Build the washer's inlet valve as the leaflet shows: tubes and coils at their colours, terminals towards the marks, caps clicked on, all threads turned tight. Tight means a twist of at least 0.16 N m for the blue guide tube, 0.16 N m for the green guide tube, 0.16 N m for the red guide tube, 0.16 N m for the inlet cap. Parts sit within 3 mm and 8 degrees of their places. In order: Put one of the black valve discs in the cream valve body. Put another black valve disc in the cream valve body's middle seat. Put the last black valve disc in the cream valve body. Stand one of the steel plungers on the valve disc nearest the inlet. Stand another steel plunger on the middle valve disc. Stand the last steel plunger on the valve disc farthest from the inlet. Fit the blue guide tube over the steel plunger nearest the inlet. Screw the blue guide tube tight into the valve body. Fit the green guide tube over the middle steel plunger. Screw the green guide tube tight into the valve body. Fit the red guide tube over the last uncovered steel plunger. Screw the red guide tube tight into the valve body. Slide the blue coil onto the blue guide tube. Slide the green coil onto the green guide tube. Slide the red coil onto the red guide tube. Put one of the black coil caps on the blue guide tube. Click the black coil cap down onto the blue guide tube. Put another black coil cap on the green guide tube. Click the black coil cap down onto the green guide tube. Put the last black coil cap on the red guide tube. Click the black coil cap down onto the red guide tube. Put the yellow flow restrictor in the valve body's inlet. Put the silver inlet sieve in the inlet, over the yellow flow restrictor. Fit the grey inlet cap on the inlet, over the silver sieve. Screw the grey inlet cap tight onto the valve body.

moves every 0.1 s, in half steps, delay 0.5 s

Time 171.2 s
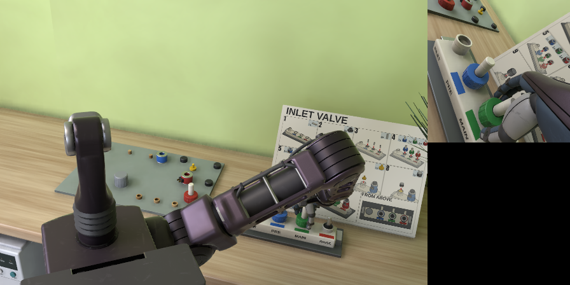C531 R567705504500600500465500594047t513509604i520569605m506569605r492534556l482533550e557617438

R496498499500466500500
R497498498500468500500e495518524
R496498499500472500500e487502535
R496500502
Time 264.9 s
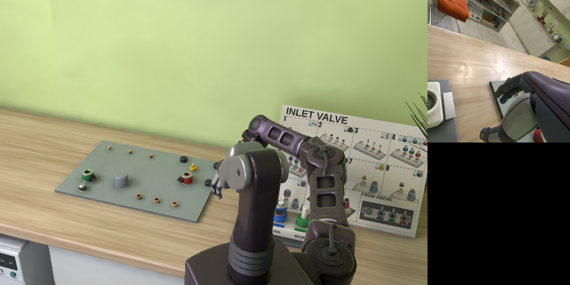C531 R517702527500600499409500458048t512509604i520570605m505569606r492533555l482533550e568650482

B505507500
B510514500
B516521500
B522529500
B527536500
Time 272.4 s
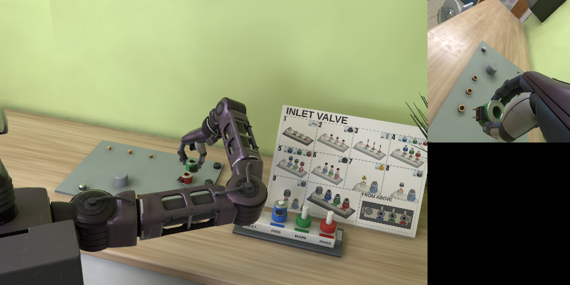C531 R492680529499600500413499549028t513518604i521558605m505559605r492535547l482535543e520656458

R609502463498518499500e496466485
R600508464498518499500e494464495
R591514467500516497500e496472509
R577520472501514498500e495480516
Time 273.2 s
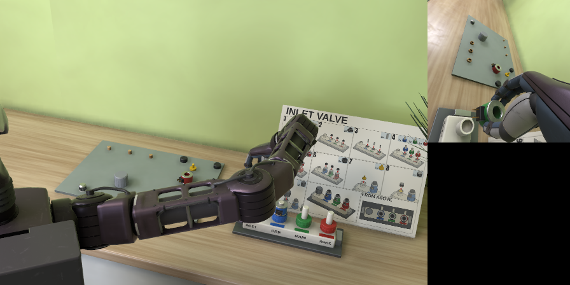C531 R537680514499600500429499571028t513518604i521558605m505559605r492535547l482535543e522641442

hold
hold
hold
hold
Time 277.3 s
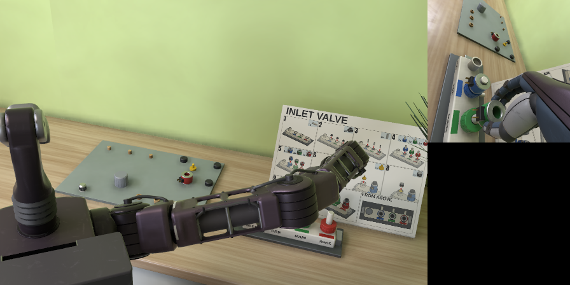C531 R567690505505600503435501576028t513518604i520558605m506559605r492536547l482535542e541639436

R497516498
R498508499
R497502500t503523493i499491497m499487494
hold
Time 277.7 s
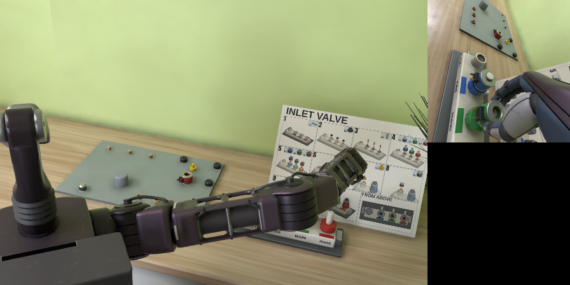C531 R567695505505600503435501576028t513518604i520558605m506559605r492536547l482535542e541641436

hold
hold
Rt501517496i499493499m500491497
Rt500506499i500498500m500497499
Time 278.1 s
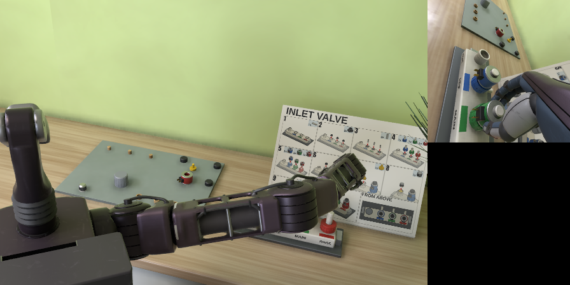C531 R567698505505600503435501576028t513518604i520558605m506559605r492536547l482535542e541643436

Rt500499500i500501500m500501500
Rt500497500i500503500m500503500
R497496500t500495500i500505500m500505500
R497490500t499491500i500510500m500510500r500500503l500498502
R497476500t499493500i500508500r500499503l500499504
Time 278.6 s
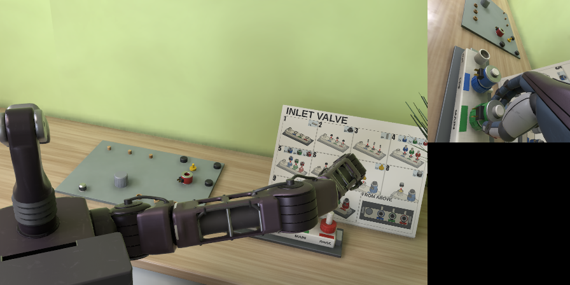C531 R567698505505600503435501576028t514517604i520558605m505558604r492536547l482535542e541643436

R493464503500502500500t499497500m500505501r500498506
R476456512500506500500r500500504l501499505
R454456529500512500500r500500503
R429468547499516502500i499500500r500500502l500499503e492466501
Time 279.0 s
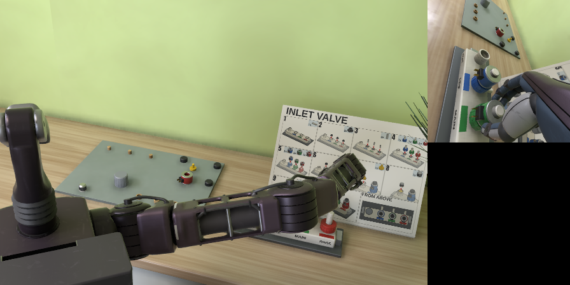C531 R567698505505600503435501576035t514514604i521562605m505562605r492536547l482535542e541642436

R410482559499520502500r500500502
R400494566500520503500
R400498566500520503500r500500501
R400502566500522503500
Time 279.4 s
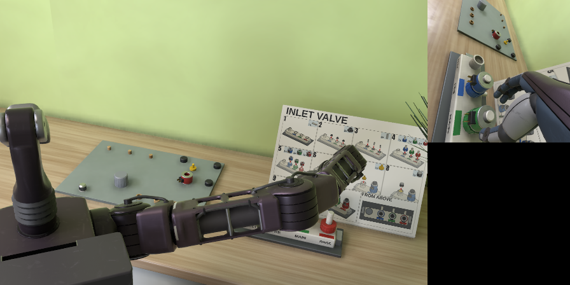C531 R565691506505600503436501577048t513508605i521569605m505570605r492534552l482533547e541640435

R400506566502522501500r500499501e483474547
R399508568502522501500e479474556
R401510564500520503500e473474564
R401514564502522504500
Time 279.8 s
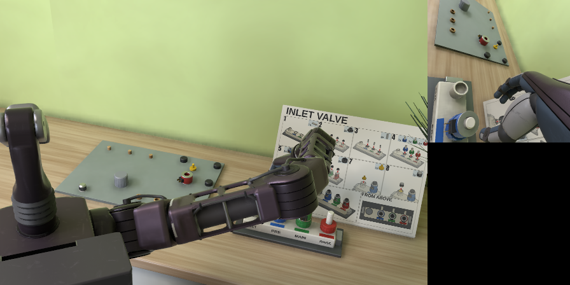C531 R549687517505600501447502585048t513509605i520569605m505569606r492535554l482532550e539633436

R403516565503522502500
R403520565503522502500
R404522564500522503500e417456598
R405528562500520503500e395456600
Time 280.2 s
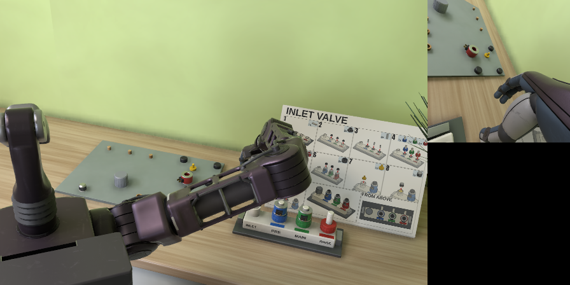C531 R529688530504600500461502592048t513509605i520569605m505569606r492534555l482532550e535627446

R408534559503520502500
R422540550503518502500
R440542538503514502500
R465540524502510501500
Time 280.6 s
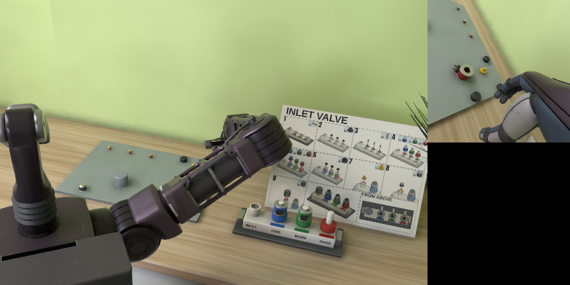C531 R509691544503600500476501597048t513509605i520569605m505569606r492534555l482532550e525620462

R482534511502508501500
R493520503
hold
R501498498
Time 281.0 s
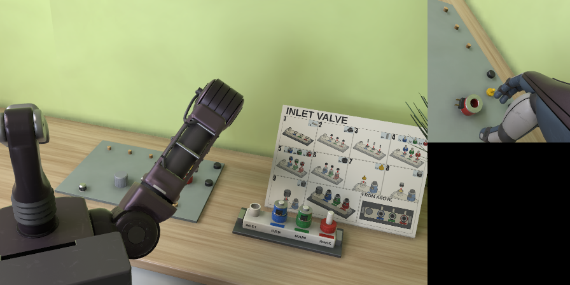C531 R491699556501600499489501599048t513509605i520569605m505569606r492534555l482532550e502612482

hold
hold
R502504497
R504512495
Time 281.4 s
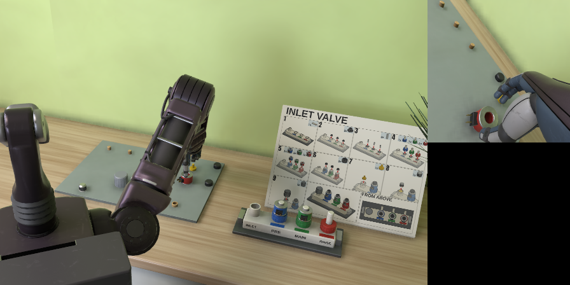C531 R485706560500600499495501600048t513509605i520569605m505569606r492534555l482532550e490614490

R505520494
R502524494
R500520497
R498514499
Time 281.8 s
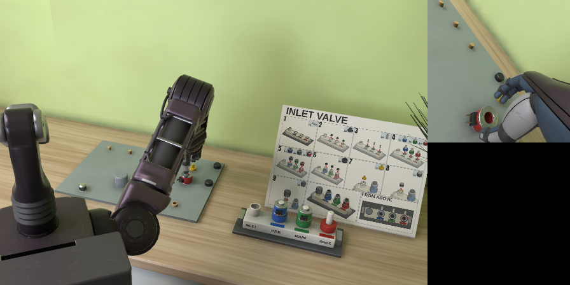C531 R486706560500600500495500600048t513509605i520569605m505569606r492534555l482532550e490614490

hold
hold
R500498497
hold
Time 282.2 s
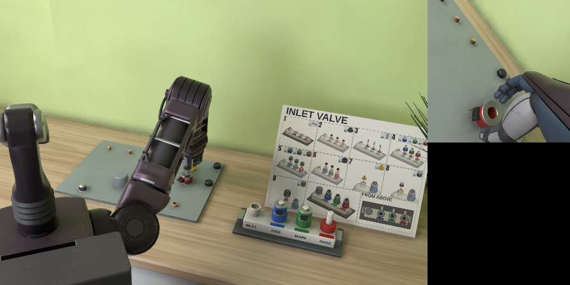C531 R487710559500600500495500600048t513509605i520569605m505569606r492534555l482532550e488616492

hold
hold
R499498494
hold
hold
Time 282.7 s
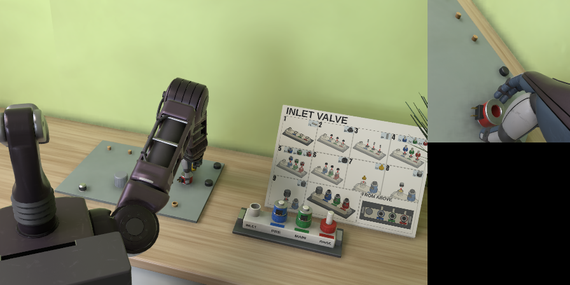C531 R487712559500600500495500600048t513509605i520569605m505569606r492534555l482532550e487617493

R500498497
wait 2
R496500499t500505500i500495500m500495500
hold
R496500499500502500500t500505500i500495500m500494500e507504500
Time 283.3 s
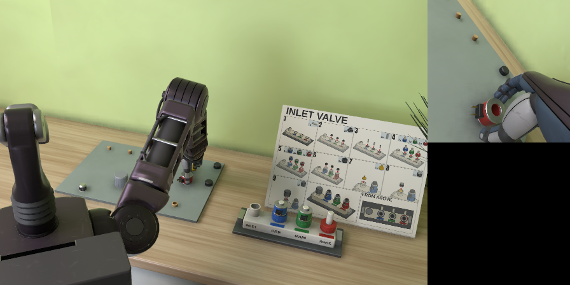C531 R487712559500600500495500600048t513509605i520569605m505569606r492534555l482532550e487617493

Rt500504500i500495500m500494500
Rt500504500i500495500m500494500
Rt499504500i500495500m500494500
Rt499504500i500495500m500499499
R500496497500502500500t500501500i501500500m500498499
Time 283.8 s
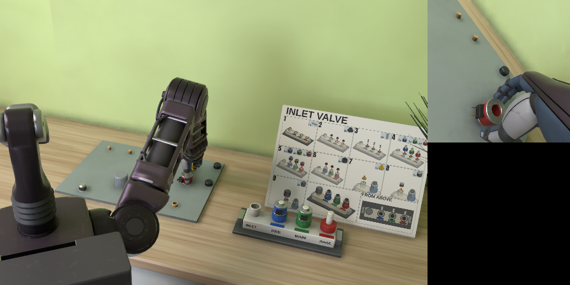C531 R487712559500600500495500600041t513512605i520566605m505566606r492534555l482532550e487617493

R500484497t501510498i500496499m500494498r500500499
R501470496t502519495i499492498m499490497r500500497l501501498
R513452489t502525493i498489497m499488496
R528442478501498498500t502523493
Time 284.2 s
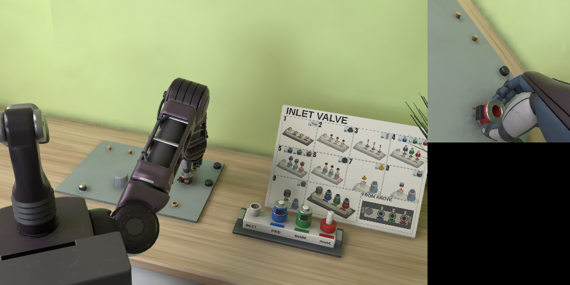C531 R486712559500600500496500600032t513516605i520561605m505560606r492534555l482532550e487617493

R549438466500496500500t502523493i499488497m500486495r500500498l501500498
R566440457500496500500r500500498e586478429
R579448449500496500500r500500498l500500498e589488421
R584454445
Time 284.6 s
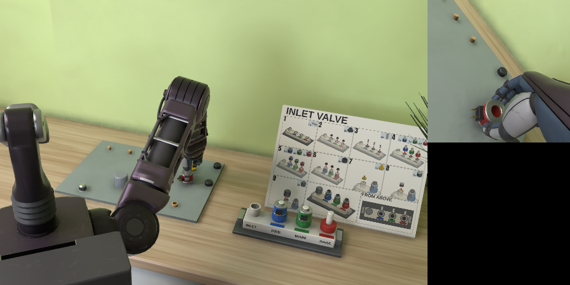C531 R487709559500600500497500600030t513517604i520560605m505559605r492534554l482533549e488615491

R586460444498496499500t501524493r500500498l500500498
R588464443498496499500
R588470443
R590474444500496500500m500487496r500501498l500501499
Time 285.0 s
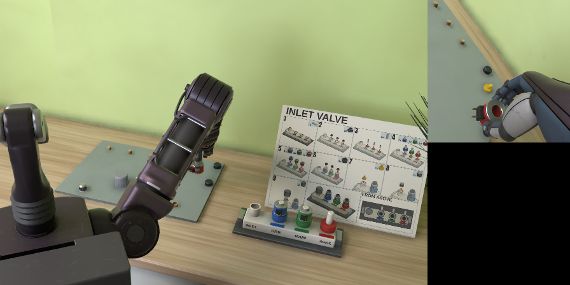C531 R496697553500600500495500600028t514518604i520559605m505559605r492534552l483533547e501609480

R591476443e552534424
R591478443498496499500
R591480443
R592482441498496499500
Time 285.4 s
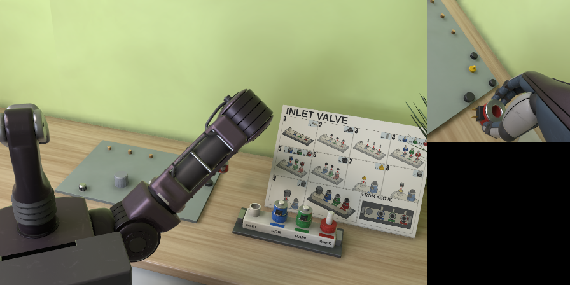C531 R514688542500600500492500600028t513518604i520559605m505559605r492533550l482533545e519610461

R595484441t502524493r499501499l500501499
R594486442498498499500
R594488442498498499500e514530473
R594492442498496499500e513532482
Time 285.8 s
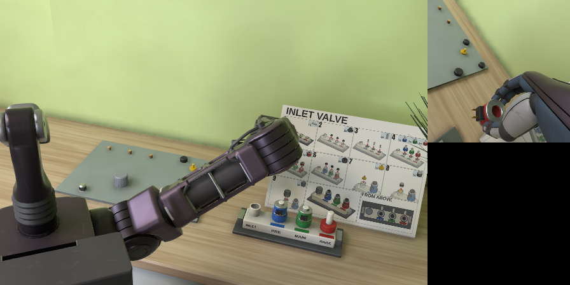C531 R533684530500600501489499599028t513518604i521559605m506559606r492534548l482534544e531617445

R594494442
R590498444500498497500e517544497
R579506449500498497500e515546503
R566512457498498499500
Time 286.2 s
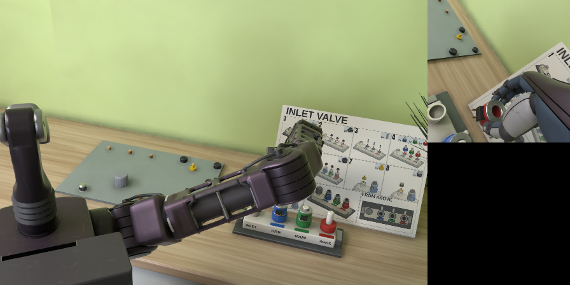C531 R553681518499600500487500599028t513518604i521559605m506559606r491535547l482535543e536625434

R547520470
R526526484
R509524494
R501518498
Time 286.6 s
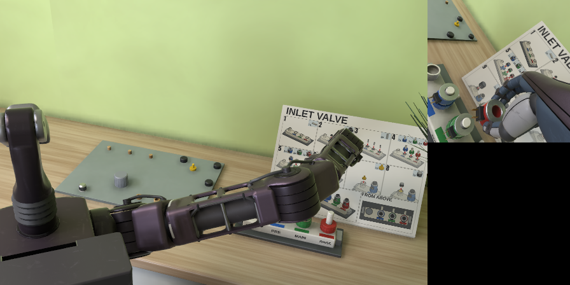C531 R572680507500600500484499599028t513518604i521559605m506559606r491535547l482535543e539632430

R497512500
R496508502t503524493i498488497r500501500
R496504499
hold
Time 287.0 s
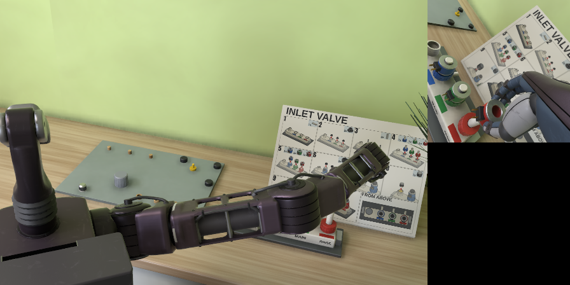C531 R583684500499600500483500599028t513518604i521559605m506559606r491535547l482535543e541639432

hold
hold
hold
hold
